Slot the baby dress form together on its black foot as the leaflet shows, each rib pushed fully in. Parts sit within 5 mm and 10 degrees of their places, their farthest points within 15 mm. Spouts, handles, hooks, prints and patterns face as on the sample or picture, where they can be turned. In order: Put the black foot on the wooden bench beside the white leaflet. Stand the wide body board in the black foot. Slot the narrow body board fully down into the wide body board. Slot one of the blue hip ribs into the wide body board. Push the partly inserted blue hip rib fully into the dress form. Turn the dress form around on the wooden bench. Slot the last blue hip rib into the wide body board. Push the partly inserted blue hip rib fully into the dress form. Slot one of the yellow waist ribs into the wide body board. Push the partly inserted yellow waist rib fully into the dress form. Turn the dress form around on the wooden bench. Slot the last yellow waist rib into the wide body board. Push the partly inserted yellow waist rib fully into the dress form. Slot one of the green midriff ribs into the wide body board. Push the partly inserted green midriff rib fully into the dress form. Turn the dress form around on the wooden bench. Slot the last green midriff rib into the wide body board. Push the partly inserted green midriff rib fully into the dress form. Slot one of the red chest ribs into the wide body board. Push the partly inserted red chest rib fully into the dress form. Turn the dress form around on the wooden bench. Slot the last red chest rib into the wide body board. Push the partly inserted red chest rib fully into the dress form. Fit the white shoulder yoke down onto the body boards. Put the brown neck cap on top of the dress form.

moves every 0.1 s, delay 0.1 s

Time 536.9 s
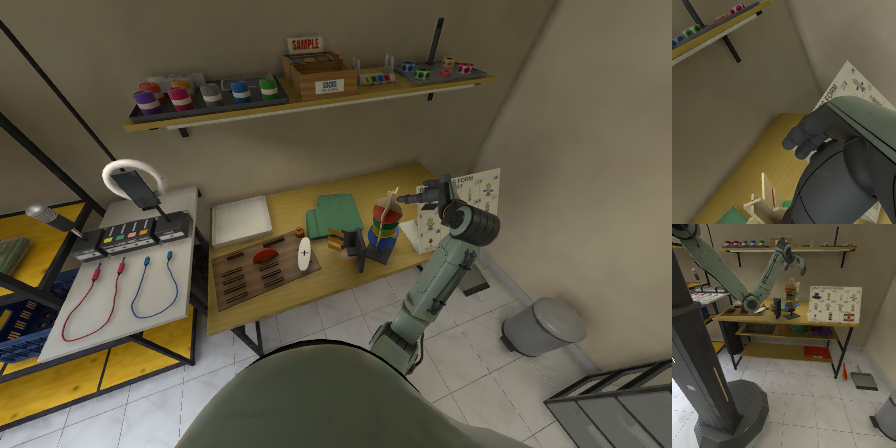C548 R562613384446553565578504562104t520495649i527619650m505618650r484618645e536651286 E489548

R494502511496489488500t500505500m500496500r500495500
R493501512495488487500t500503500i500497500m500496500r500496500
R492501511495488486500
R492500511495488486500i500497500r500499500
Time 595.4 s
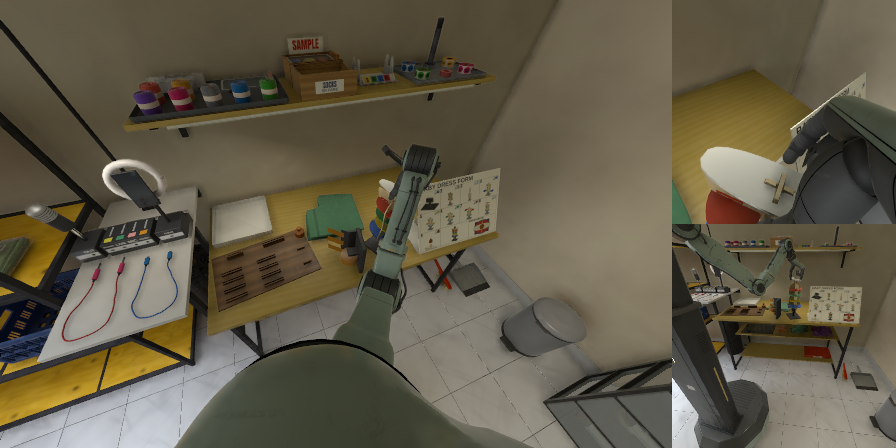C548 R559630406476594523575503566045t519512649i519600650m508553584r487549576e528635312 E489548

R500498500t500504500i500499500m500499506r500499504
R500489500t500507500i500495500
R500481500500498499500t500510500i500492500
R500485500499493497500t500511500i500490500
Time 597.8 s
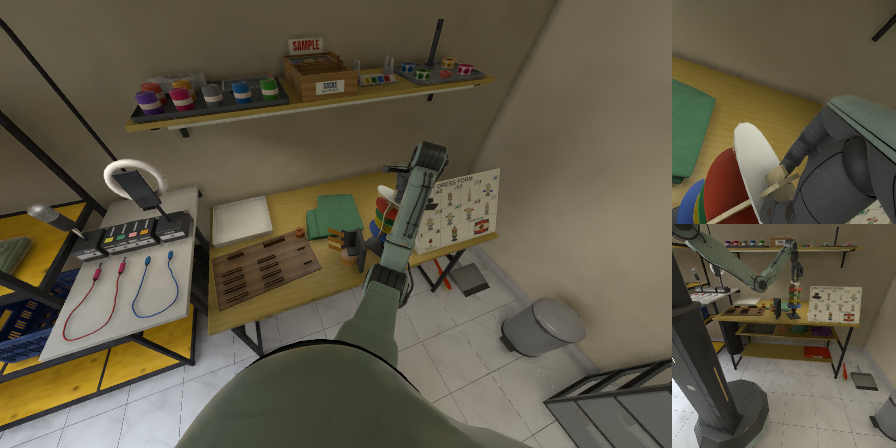C548 R559635408497600503518498598018t520530648i520583650m508552590r487548580e532632316 E489548

R501518502
R502512501t499500500i500496499m500500499
R502504501t499504500i501492499m500500497r500500497
R501497501t500508499i502489498m500499496r500500496
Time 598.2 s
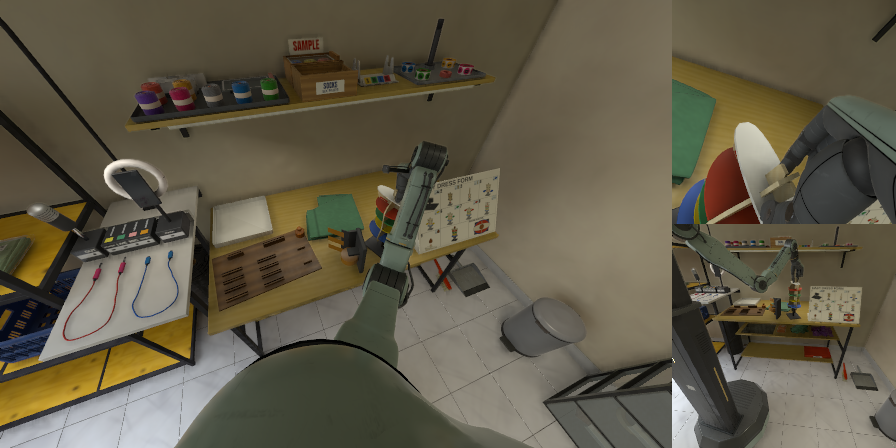C548 R559634407496600502518499598017t520531648i520581650m508553589r487549579e532631315 E489548

R500489500t500509498i501490498m500500496
R500481500t499496501i499506501m500500502r500500502
R500480499i498510502m500500503
R500489499i498510502m500500503r500500503
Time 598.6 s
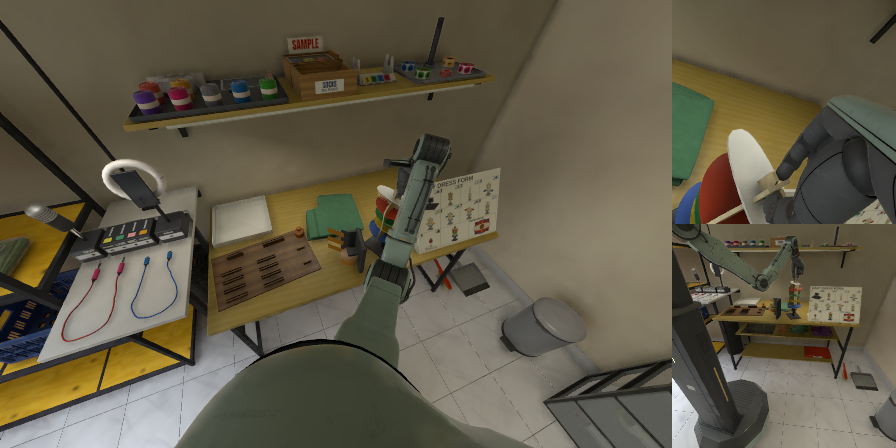C548 R559628407497600501518499598014t519532648i520580650m508552588r487548578e533628317 E489548

Ri500503500m500500501
Ri500499500
R500498500
R500491499i500499500
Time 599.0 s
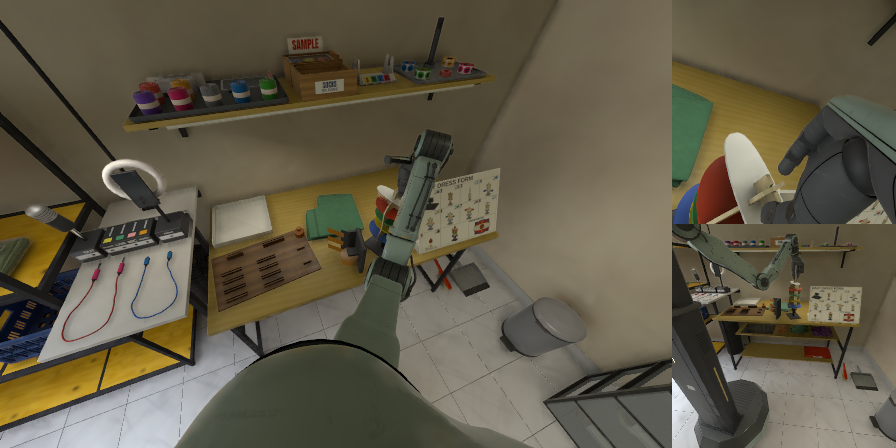C548 R559627407497600501518499598018t519530649i520583650m508552589r487548579e533627317 E489548

R500484500
R500482500
R499485500
R499492500
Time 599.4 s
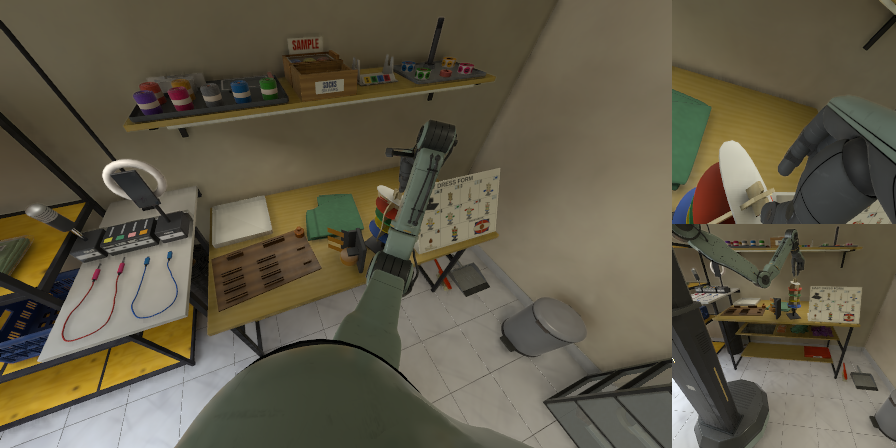C548 R559621407497600502518499598018t519530649i520582650m508552589r487548579e534624319 E489548

hold
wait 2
R500499500
R500490500
R496482501
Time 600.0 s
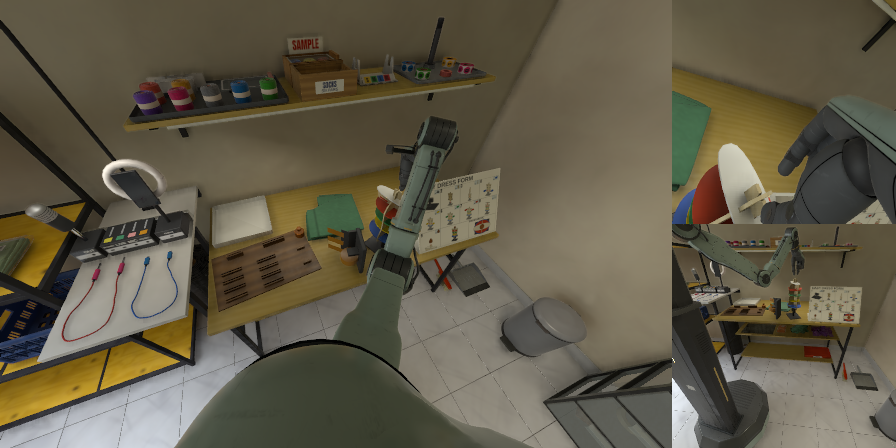C548 R558619407497600501518499598018t519530649i520582650m508552589r487548579e535622320 E489548

R481485505500499500500
R465495510499498500500
R456509513499498500500
R454522513499498500500
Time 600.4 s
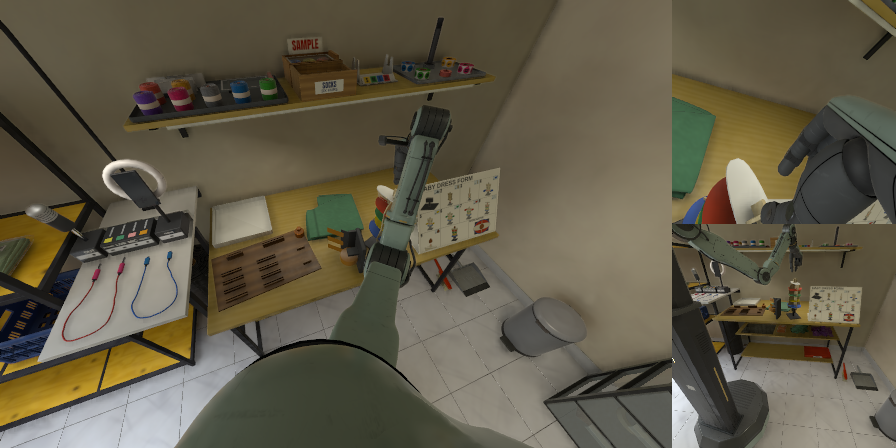C548 R548615410496600501516500599018t519530649i520582650m508552589r487548579e528621324 E489548

R456529511499497499500
R457531510499497500500t501499500i500501500
R457531510499498500500t500496500i499505500
R457531510500498500500t500492500i499508500
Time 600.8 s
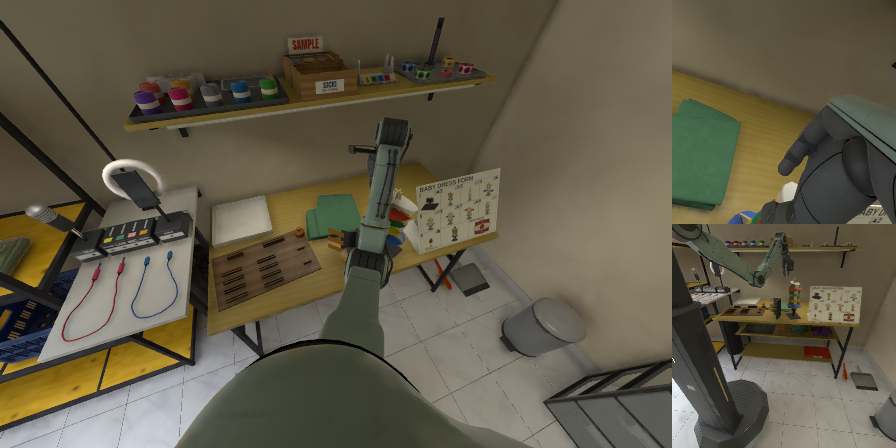C548 R529628415497600499512502599019t519529649i520583650m508552589r487548579e516628322 E489548

R457532510500498500500t500490500i499510500
R457533509500497500500t500489500i500511500
R458533508500497500500t500491500i500508500
R458533508500498500500
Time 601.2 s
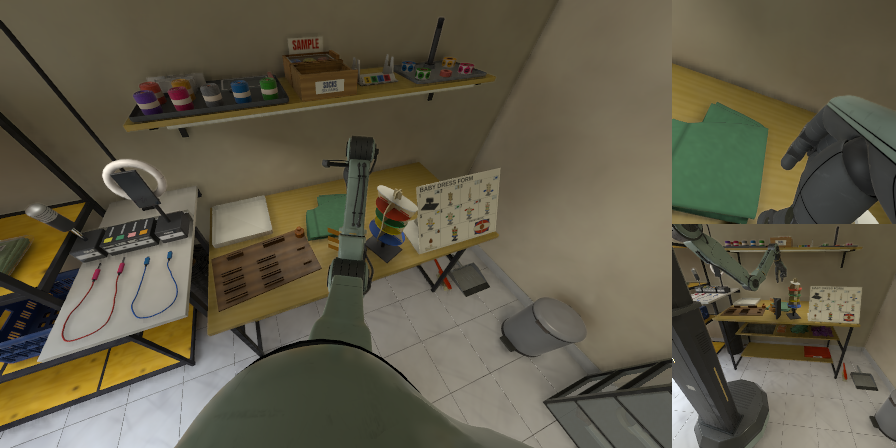C548 R510642419497600498509502600037t519518649i519595650m508552589r487548579e506634319 E489548

R458533508500498499500
R458534507501498499500
R458534506501498500500
R459535505501498500500
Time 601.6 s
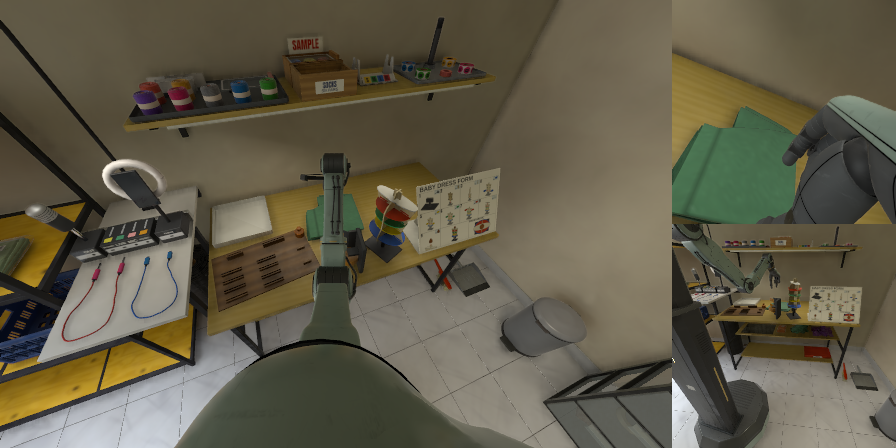C548 R492657422499600498506502600042t519514649i519598650m508552589r487548579e496637316 E489548

R461536504501497500500
R461536504501497500500
R462537504501498500500
R463539503502498499500
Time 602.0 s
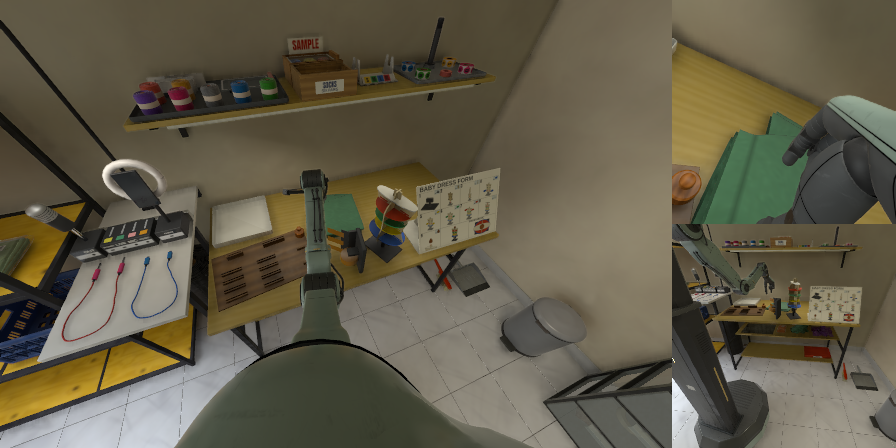C548 R474673425499600498502502600042t519514649i519598650m508552589r487548579e488639313 E489548

R466539502502498500500
R469538501501498500500
R477533501501499500500
R486525501
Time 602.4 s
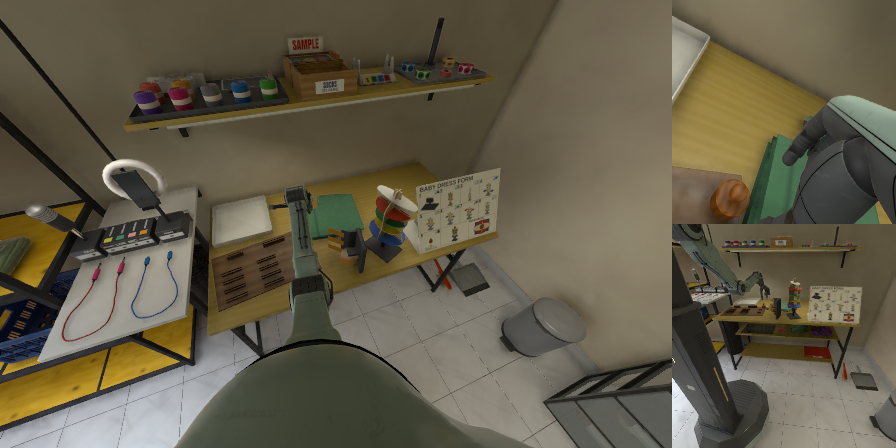C548 R459690425500600499499501600042t519514649i519598650m508552589r487548579e483640312 E489548

R494513500501499500500
hold
hold
R500500500
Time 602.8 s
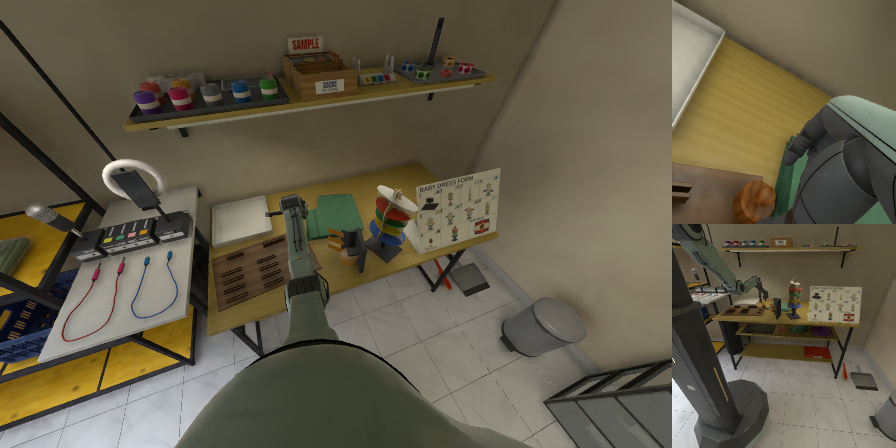C548 R457695425500600500498500600042t519514649i519598650m508552589r487548579e482640312 E489548

hold
R500505500
R500514500501500501500
R500521500
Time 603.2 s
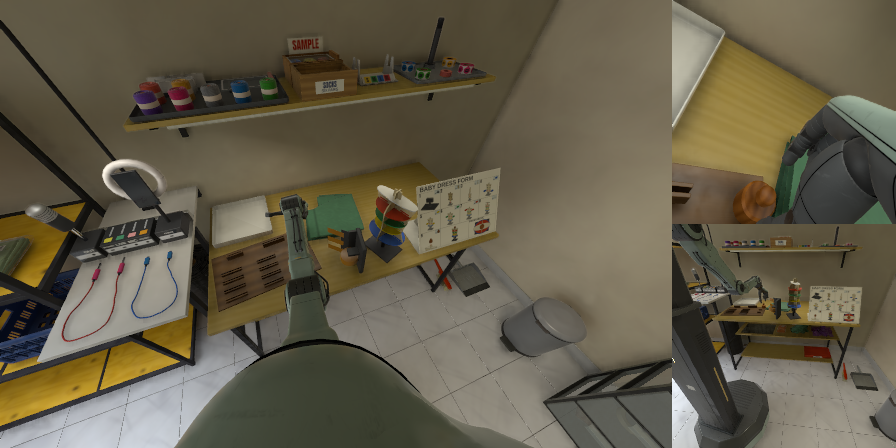C548 R457696425500600500498500600042t519514649i519598650m508552589r487548579e482640311 E489548

R501524500
R500522501
R500518500
R500512500
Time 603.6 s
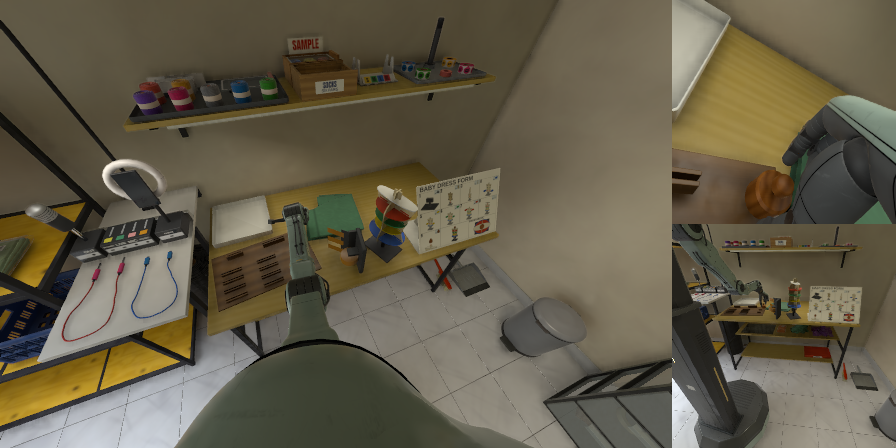C548 R457706426499600500498500600042t519514649i519598650m508552589r487548579e482640312 E489548

hold
hold
hold
Rt500505500i500497500
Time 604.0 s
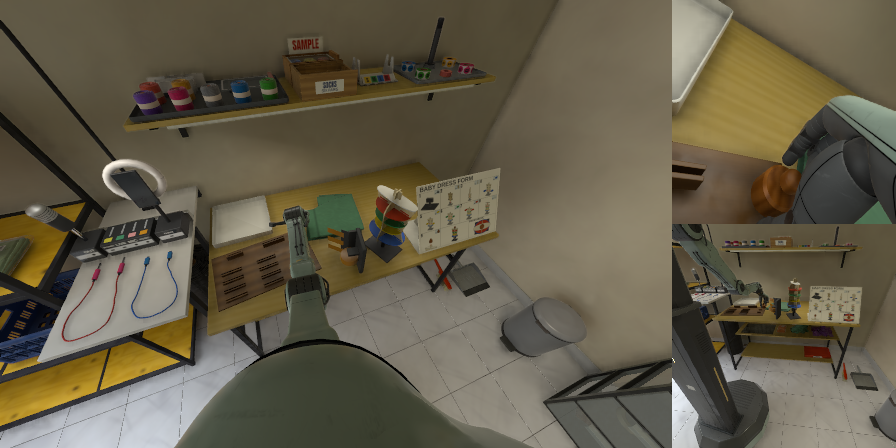C548 R457708426499600501498499600042t519514649i519598650m508552589r487548579e482639312 E489548

Rt500507500i500495500
hold
Rt500505500i500495500
Rt500504500i500494500
Rt500504500i500494500
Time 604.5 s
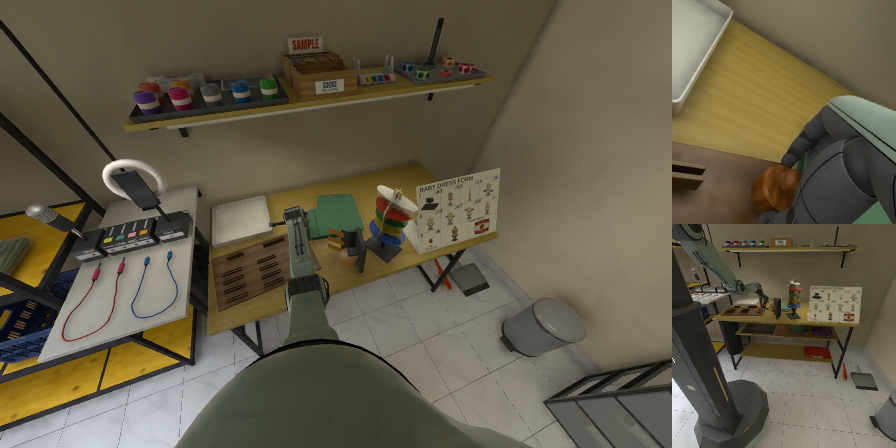C548 R457708426499600501498499600031t519521649i519592650m508552589r487548579e482640312 E489548

Rt500504500i500494500
Rt501504500i501494500
Rt501500500i500498500
Rt502513497i502487497m500500499r500500499
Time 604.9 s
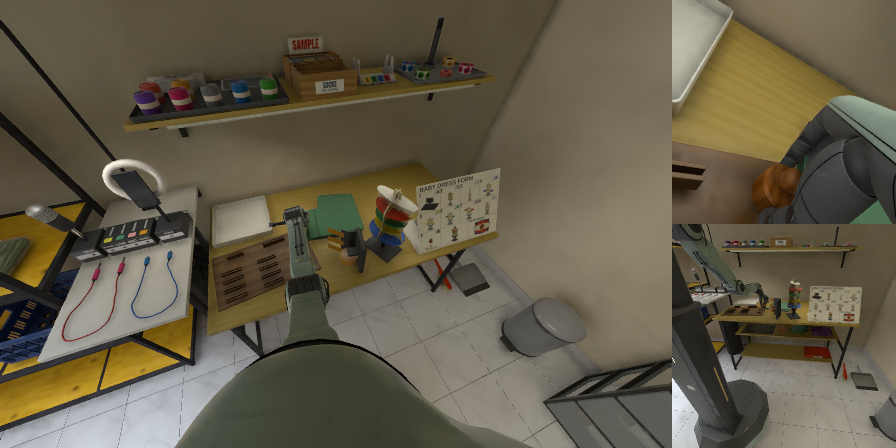C548 R457708426499600501498499600026t519524649i520586651m508552589r487548579e482640312 E489548

Rt502526494i503475493m500500496r500500496
Rt503535490i505467489
R500497500m500500496r500500496
R500491500t503535489i506466488m500500496r500500497
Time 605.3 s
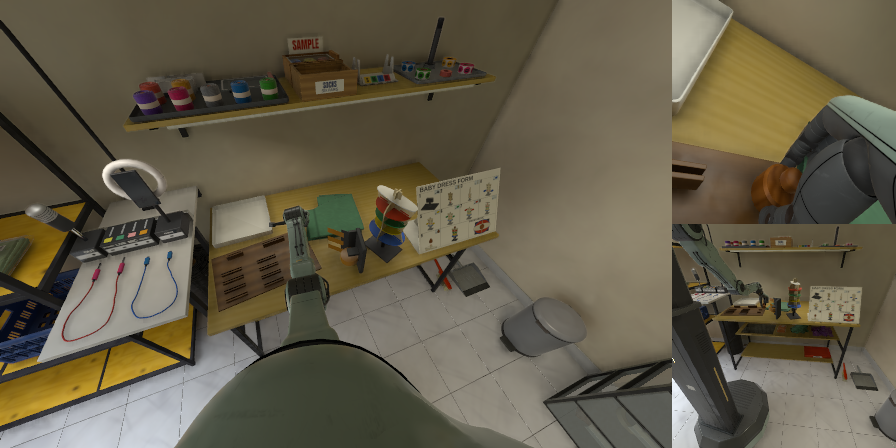C548 R457708426499600501498499600023t519526649i520584650m508552586r487549576e482640312 E489548

R500485500m500500496r500500497
R500480499m500500496r500501497
R500478500
R500478500m500500496r500501497
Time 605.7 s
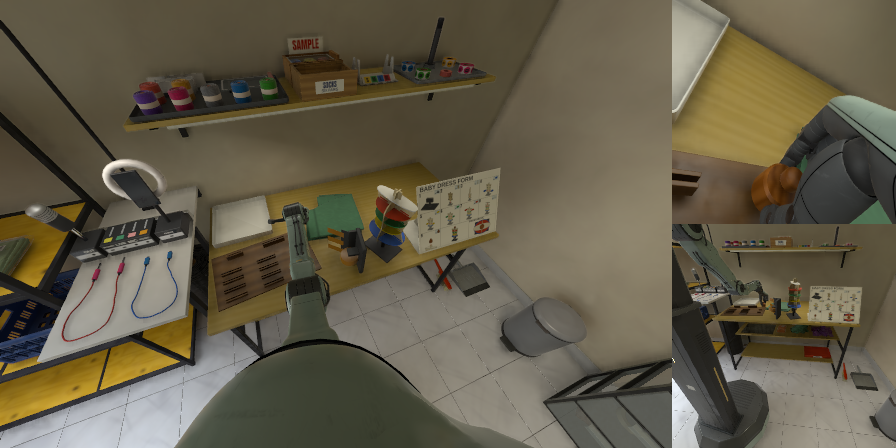C548 R457701425499600501498499600022t519527648i521585650m508552581r487549572e482641311 E489548

R500484500
R500493500m500501497r500501497
hold
hold
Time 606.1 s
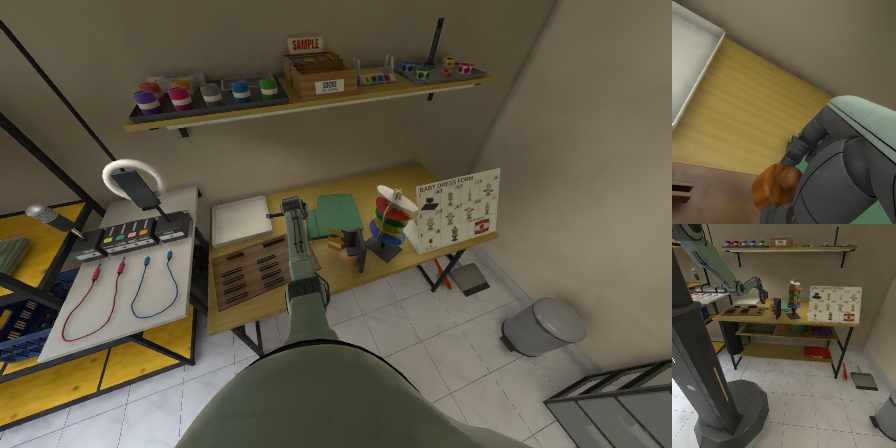C548 R457696425499600501498499600023t519527648i521585650m508553577r486551568e482640311 E489548

Rt504534490m500501499r500501499
R503493500
R509482500
R517471500499499500500
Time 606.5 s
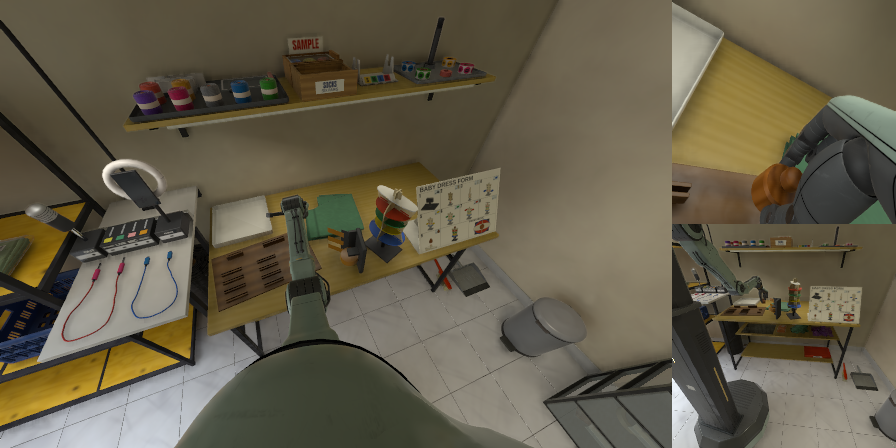C548 R459692425499600501498499600023t519527649i521585650m508554576r486551568e483641311 E489548

R525463499
R531458498
R535458497499499500500
R537459497
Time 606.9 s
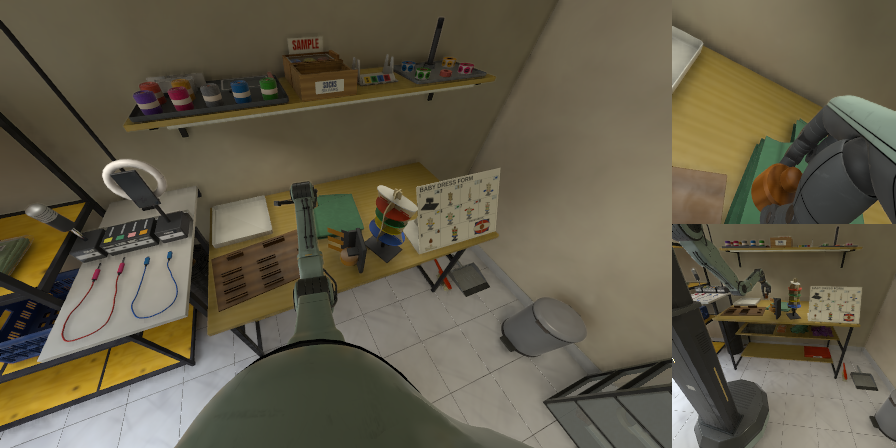C548 R473673424499600500496500600023t519527649i521585650m508554576r486551568e489641312 E489548

R538459497499499500500
R539460496
R539461496499499500500t505534489
R540462495
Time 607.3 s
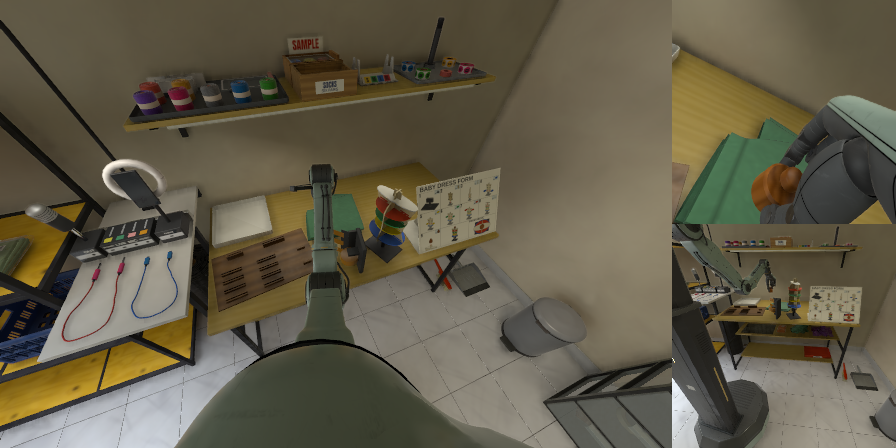C548 R488658423499600500495500600023t519527649i521585650m508554576r486551568e497638316 E489548

R541462494499499500500
R541463493
R541463494500499500500
R542464493500498500500
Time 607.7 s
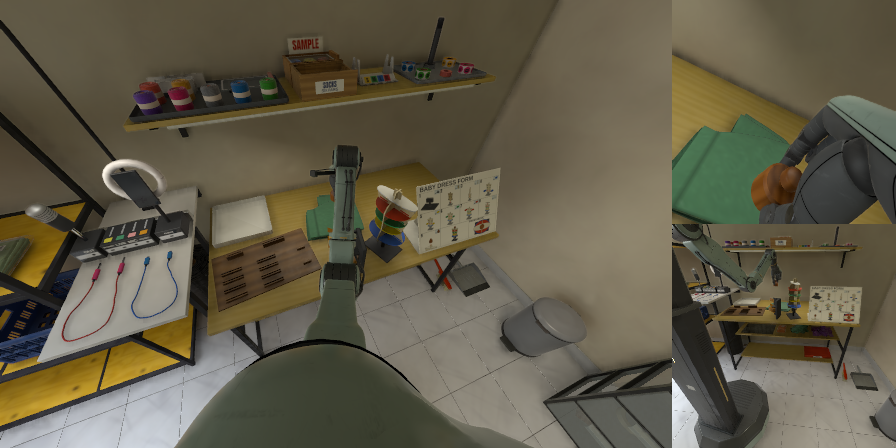C548 R506641420499600500494500600023t519527648i521585650m508554576r486551568e506633320 E489548

R543465492
R544467492500499499500
R545469491
R546472490501499500500
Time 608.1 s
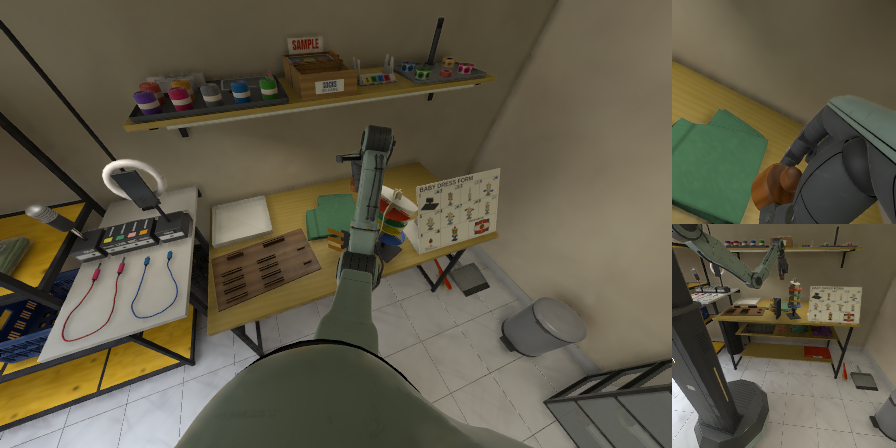C548 R525627417500600500492500600023t520527648i521585650m508554576r486551568e518626323 E489548

R547476489
R549482487
R549490486
R543501487
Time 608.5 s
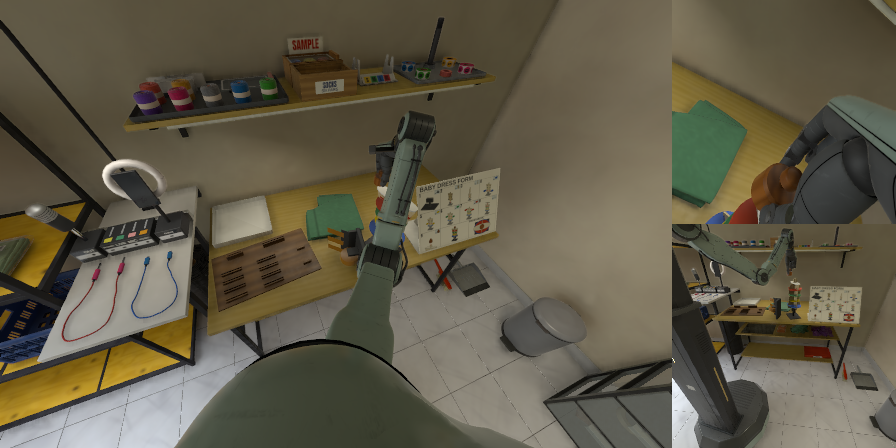C548 R547619411499600501491499600023t520527648i521585650m508554576r486551568e531621323 E489548

R532509489
R518510493
R507505498
hold
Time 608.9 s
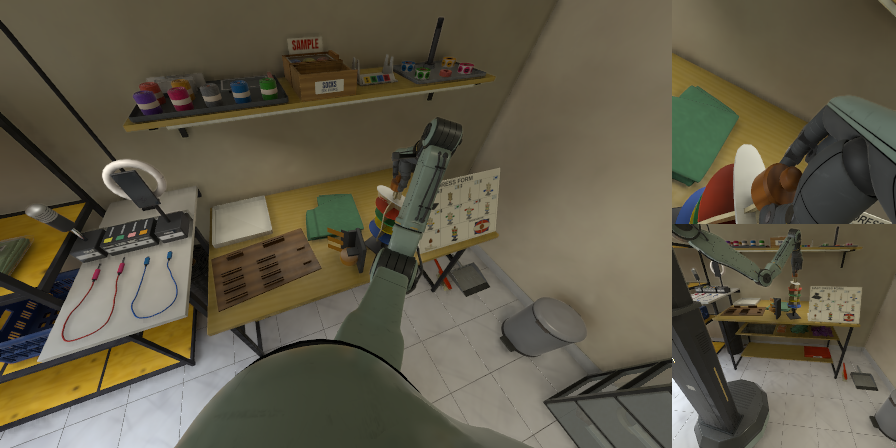C548 R556622408499600501491499600023t520527648i521585650m508554576r486551568e536622320 E489548

R499500500
hold
R502502498500501501500
R505504496501501502500
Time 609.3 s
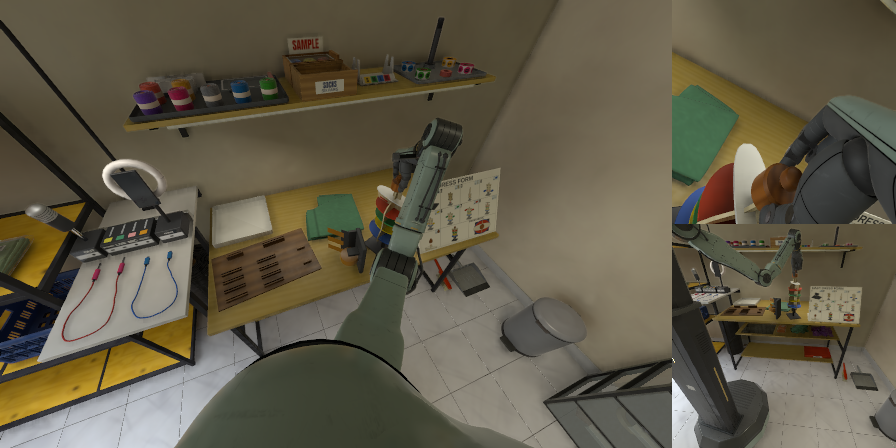C548 R556622408499600501492499600023t520527648i521585650m508554576r486551568e536622319 E489548

R506508496501501502500
R503510498
R499511501
R497513502
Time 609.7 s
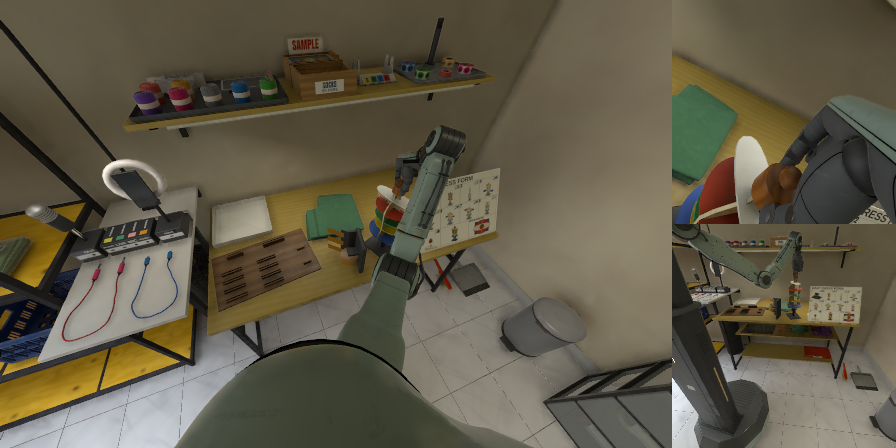C548 R558626407497600502493497600023t520527648i521585650m508554576r486551568e537625317 E489548

R496514502
R496514502
R497512502
R498508501
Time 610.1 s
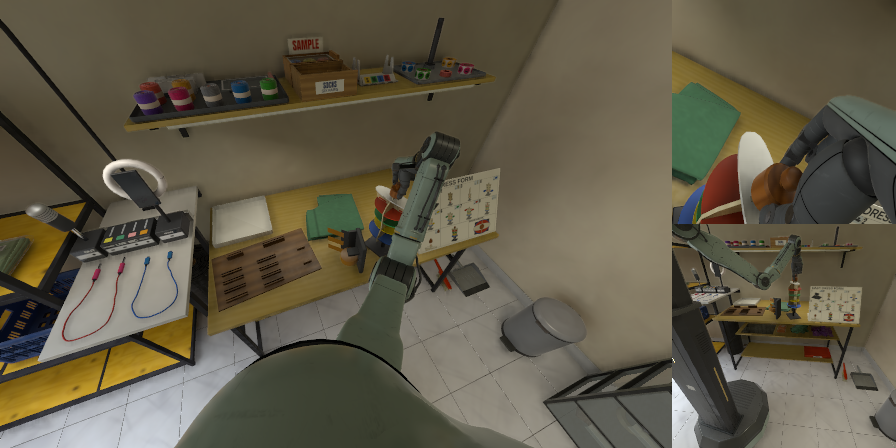C548 R556630408497600502493497600023t520527648i521585650m508554576r486551568e536627317 E489548

hold
hold
hold
R500502502
R500501503
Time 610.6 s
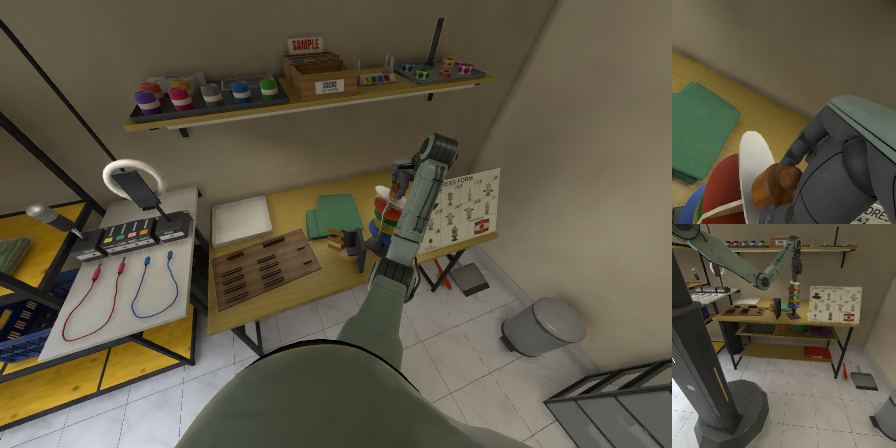C548 R556630408497600502493498600023t520526648i521584650m508554576r486551568e535627317 E489548

R500501502
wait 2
Rt503518496i502482496
R500501500t499500500i500499500
Rt500499500i500501500
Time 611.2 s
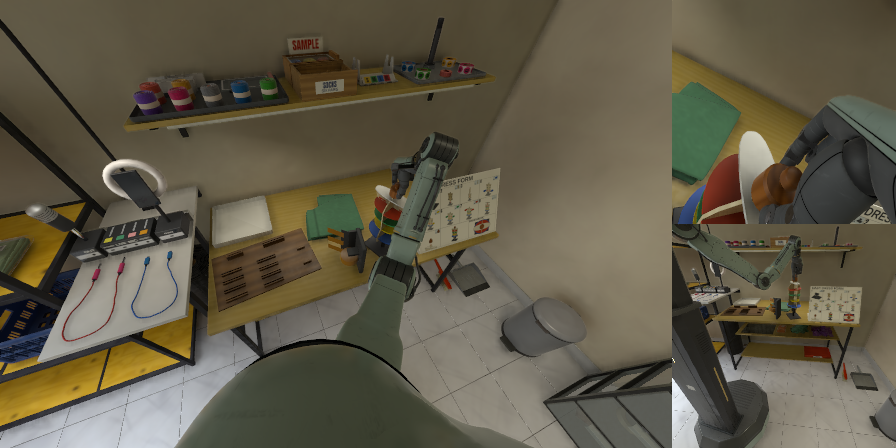C548 R556630408497600502493498600025t520525648i520585650m508554576r486551568e535626317 E489548

hold
Rt501500500i500501500
hold
Rt500496500i500504500m500500501r500500501
Rt500492500i500509500m500499506r500498505
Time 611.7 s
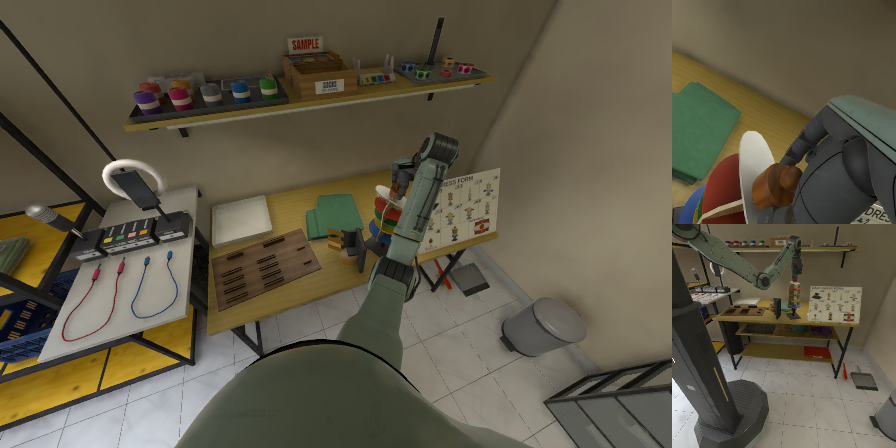C548 R556630408497600502493498600029t520523649i520588650m508554576r486551568e535627317 E489548

Rt500489500i500511500m500498509r500499506
Rt500493500i499507500m500498509r500499506
Rm500500507r500499506
Rm500501505r500499506
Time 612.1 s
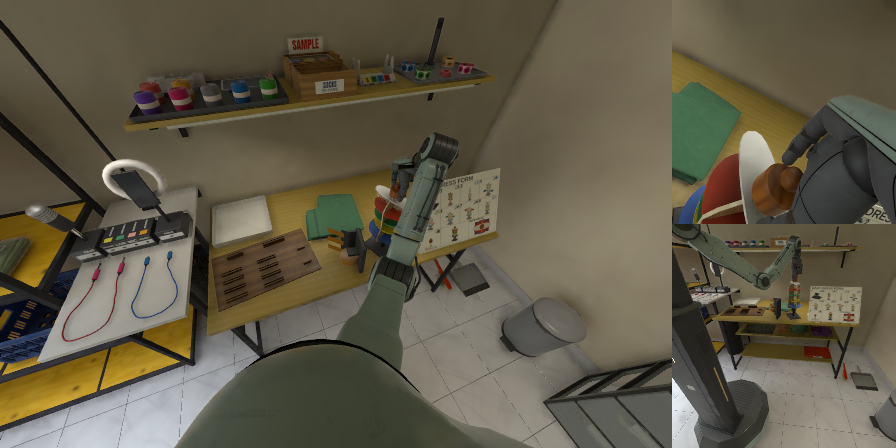C548 R556630408497600502493498600042t520514649i520598650m508552586r487550575e535627317 E489548

R500495500r500499504
R499486500
R500475500
R503465500t500501500r500500501
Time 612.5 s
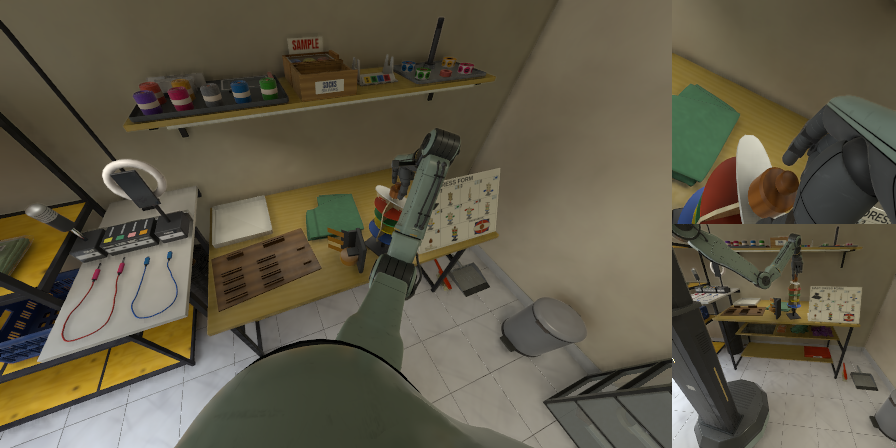C548 R556624408497600502493498600043t520513649i519598650m508553589r487549579e536624318 E489548

R513465500
R527471502
R539483503
R544496503
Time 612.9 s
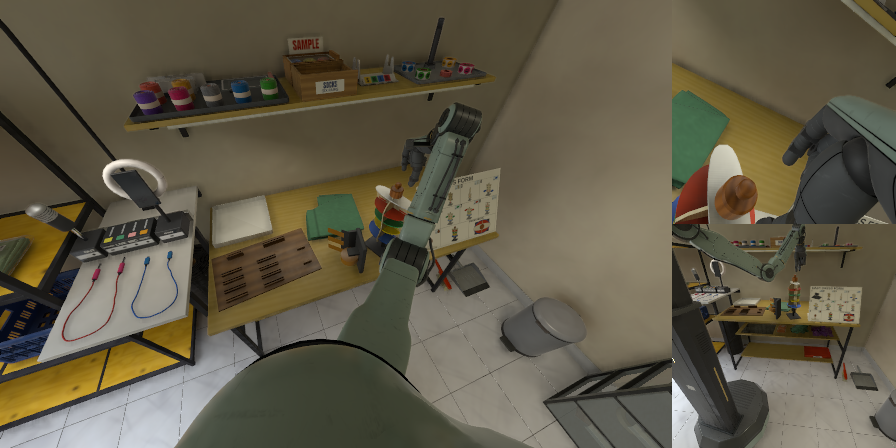C548 R567612409497600502493498600042t520514649i519598650m508553589r487549580e544612322 E489548

R540504502501501500500
R531505501
R519503500
R507501500
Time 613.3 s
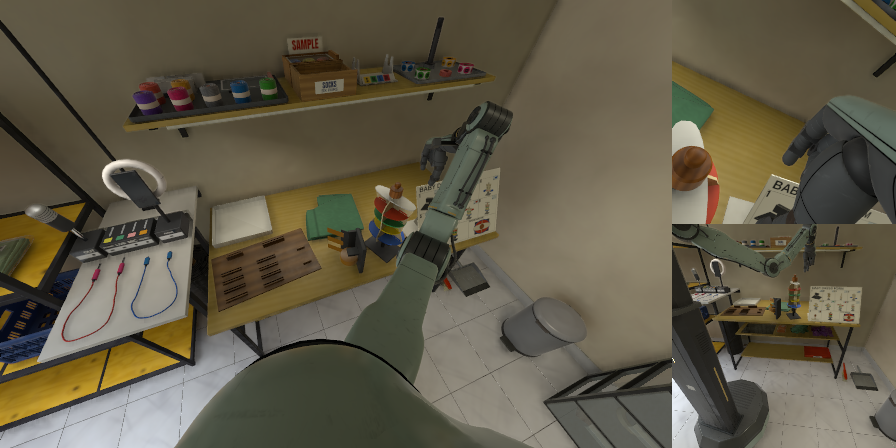C548 R581614410497600502493497600042t520514649i519598650m508553589r487549580e551607320 E489548

hold
hold
R500500500
hold
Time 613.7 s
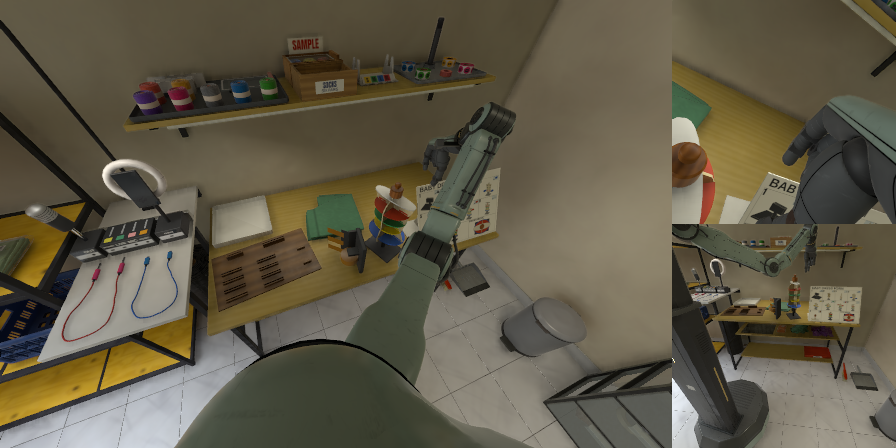C548 R581614410497600503494497600042t520514649i519598650m508553589r487549580e551607320 E489548

hold
hold
hold
hold
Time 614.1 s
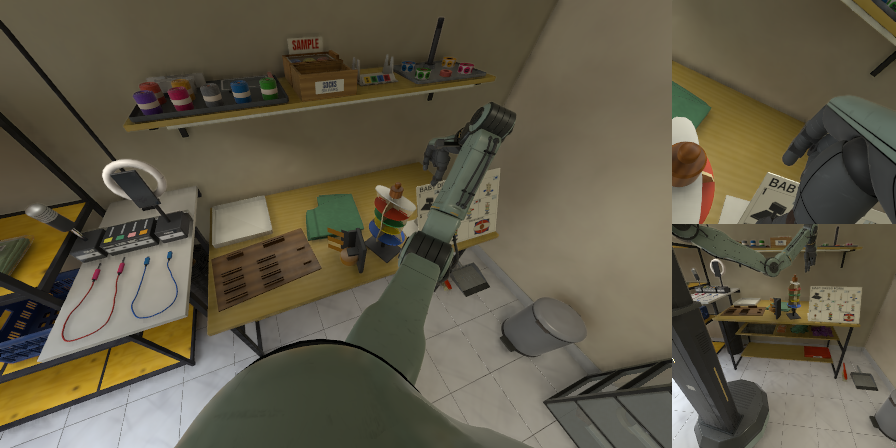C548 R581614410497600503494497600042t520514649i519598650m508553589r487549580e551607320 E489548

hold
hold
hold
hold
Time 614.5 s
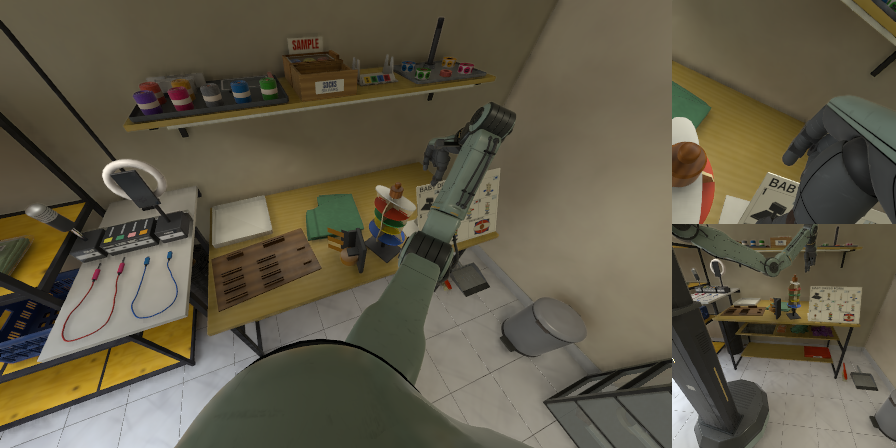C548 R581614410497600503494497600042t520514649i519598650m508553589r487549580e551607320 E489548

done
